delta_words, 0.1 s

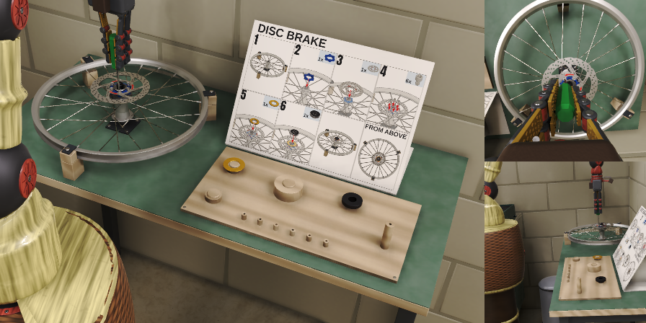R -252 769 1310, 0 100 0, -90 0 43, 21. Base. Camera 969, 3 63 78, 100 -4 0

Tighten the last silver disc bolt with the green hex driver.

R down 3 near 1 ccw 1 close 9 B500500500
